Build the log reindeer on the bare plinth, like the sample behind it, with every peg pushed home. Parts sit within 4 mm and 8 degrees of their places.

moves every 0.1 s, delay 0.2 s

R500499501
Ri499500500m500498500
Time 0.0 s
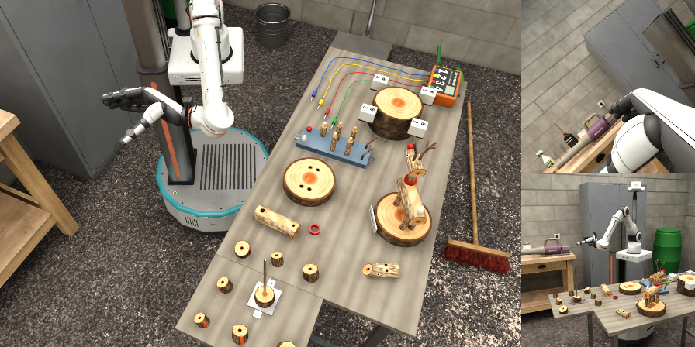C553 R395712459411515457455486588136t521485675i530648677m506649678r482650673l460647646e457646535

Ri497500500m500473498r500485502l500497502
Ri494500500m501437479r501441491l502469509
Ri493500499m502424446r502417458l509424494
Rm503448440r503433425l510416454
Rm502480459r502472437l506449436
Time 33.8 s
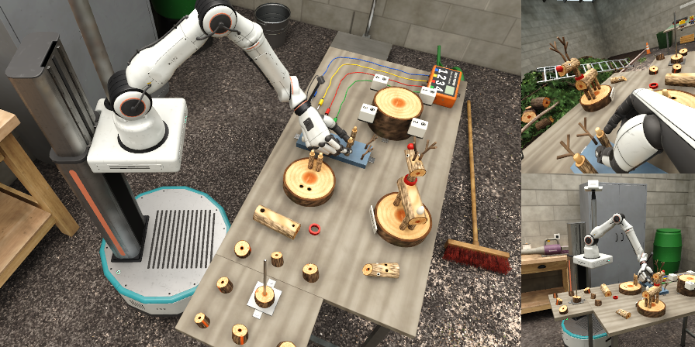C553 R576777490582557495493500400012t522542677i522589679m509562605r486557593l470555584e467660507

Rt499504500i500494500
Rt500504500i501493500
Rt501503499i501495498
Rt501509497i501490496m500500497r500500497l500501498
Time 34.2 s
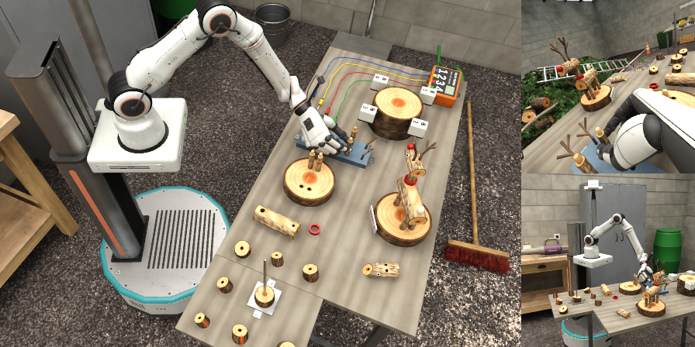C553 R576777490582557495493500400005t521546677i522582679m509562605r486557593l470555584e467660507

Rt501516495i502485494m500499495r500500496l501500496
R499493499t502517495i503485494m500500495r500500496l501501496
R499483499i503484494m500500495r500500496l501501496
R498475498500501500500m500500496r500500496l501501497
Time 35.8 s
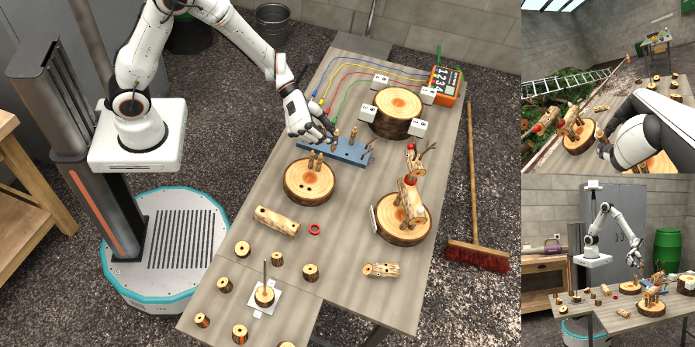C553 R553743465579557478473500404004t521547676i523580678m509564589r486561580l469559572e441634494

R475531473499507500500
R479535479499506500500
R485532485500505500500
R491525491500504500500
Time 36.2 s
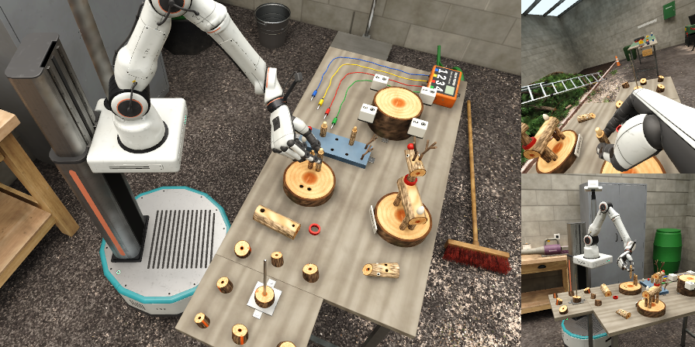C553 R541754452576557470464500407004t521547676i523580678m509565589r486561580l469559572e446637492

R495520495
R497513498
R498506499
hold
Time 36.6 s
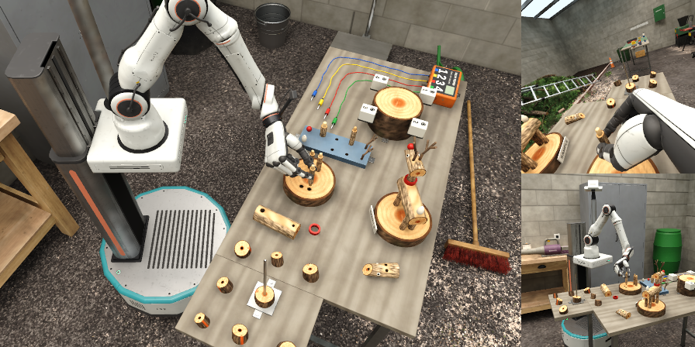C553 R538765449575557467460500408004t521547676i523580678m509565589r486561580l469559572e453642493

R499499500
hold
hold
hold
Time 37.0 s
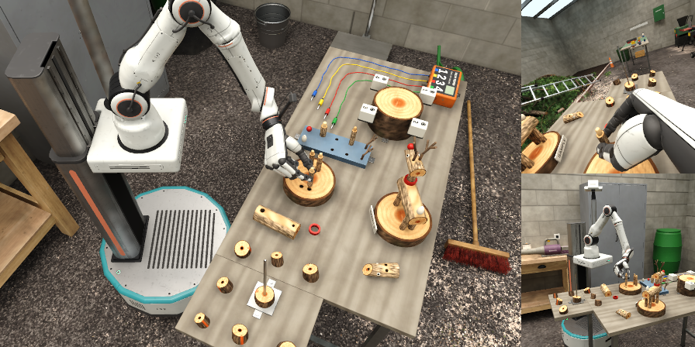C553 R538766449575557467460500409004t521547676i523580678m509565589r486561580l469559572e453642493

R499501499
R500504499501500501500
R500505499
R499504500501500500500
R499504500
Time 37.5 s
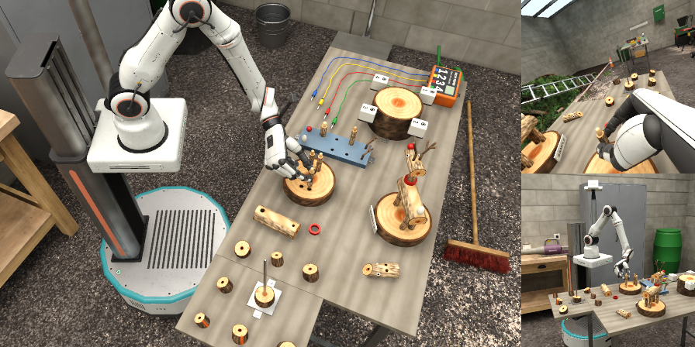C553 R538767449575558467460501409004t521547676i523580678m509565589r486561580l469559572e454643493

R499504500
R499504499
R499504500
R499505500
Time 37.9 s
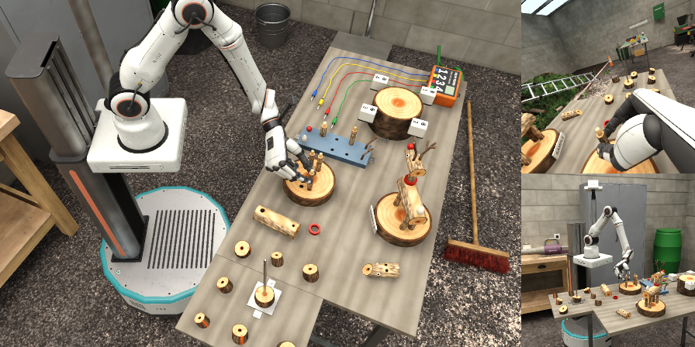C553 R538769449575558468460501409004t521547676i523580678m509565589r486561580l469559572e456644493

R499504500
R499504499
R499504499
R499503499
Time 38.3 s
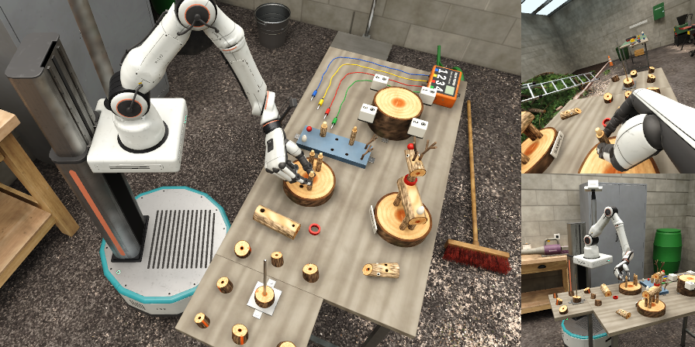C553 R538771449575558468460501409004t521547676i523580678m509565589r486561580l469559572e457646493

hold
hold
Rt502510498i502490497
Rt500502500i500498500
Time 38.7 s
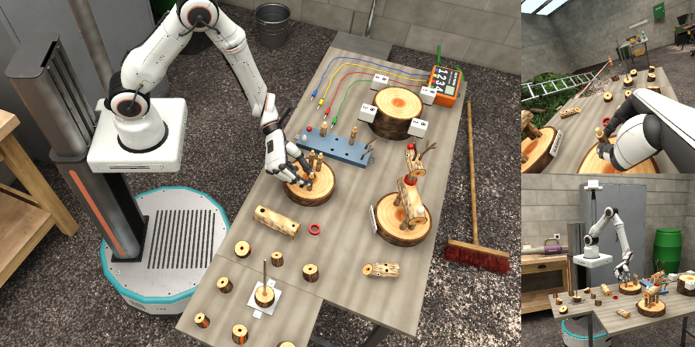C553 R538773449575558468460501408004t521547676i523580678m509565589r486561580l469559572e458646493

Rt500499500i500501500
R499500500t500499500i500501500
Rt500498499i500502499
R499499500t500498499i499502499
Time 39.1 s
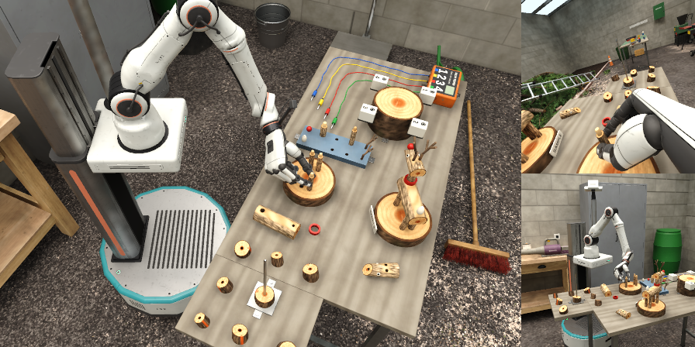C553 R538773449575558468460501409007t521545677i523582679m509564589r486561580l469559572e458646493

Rt500493499i498511499m500498504r500499502l500498503
Rt500489500i499515500m500500506r500495505l500499505
Rt500492501i499511500m500499506r500497508l501496506
Rt500497501m499499510l501498507
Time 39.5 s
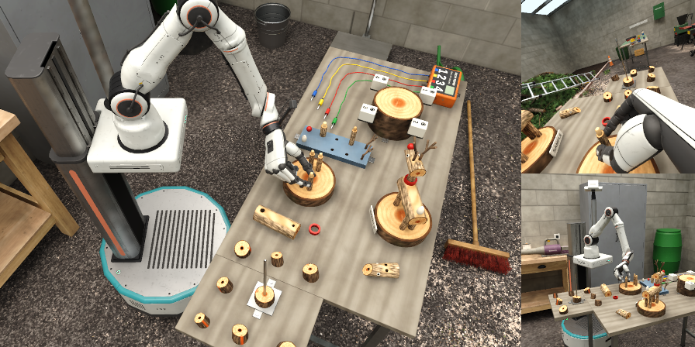C553 R538773449575558468460501409015t521540676i522589678m510563591r486560581l469558574e458646493

Rt500501500r500500504l501499506
Rm499502505r500500503
R496497501t500501500m500500503r500500503l501500503
R488491504m500500503r500500503
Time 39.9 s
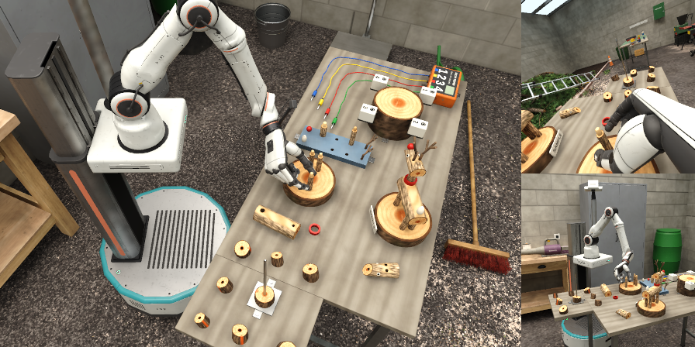C553 R538773449575558468460501409024t521535677i521598678m509562601r486557589l469555582e458646493

R482485508r500500503
R480482512500499500500m500500502
R482481520500497500500
R484477532500494500500
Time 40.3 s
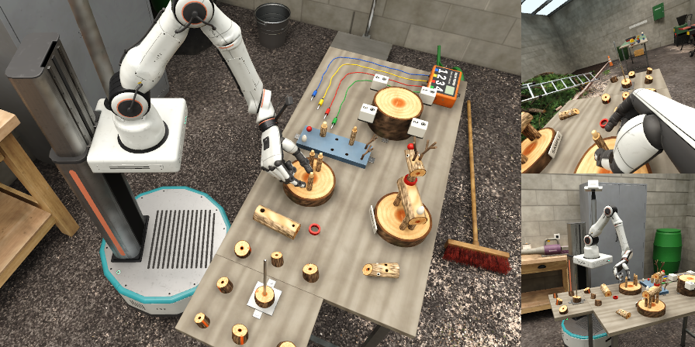C553 R533768451575558468460501408023t521536676i521598678m509562604r486557593l470555585e451641495

R488476542500491500500
R497478546500490499500
R508485546500489499500
R522492545500489500500
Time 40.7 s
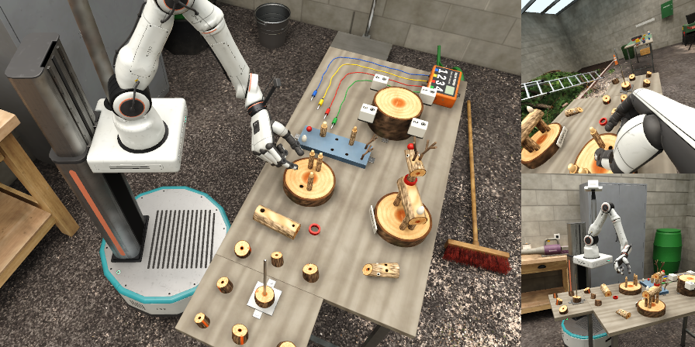C553 R527759467578558476469501405023t521536677i521598678m509562605r486557593l470555585e439634499

R532497543500489500500
R538502540500489500500
R541506535500488500500
R544511528500488500500
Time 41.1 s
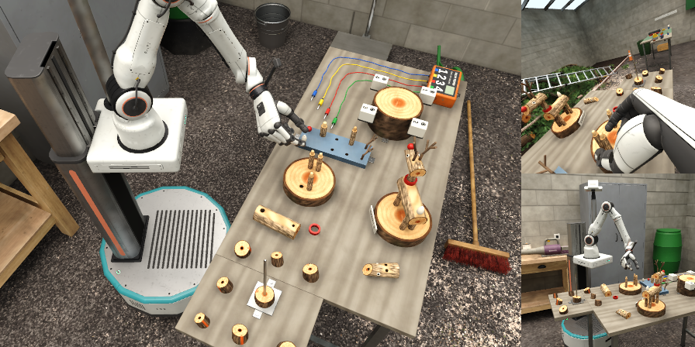C553 R538756486581558487484501401023t521536677i521598678m509562605r486557593l470555585e441636504

R547515521501488499500
R549518514501489499500
R546520509500490500500
R537520506500492500500
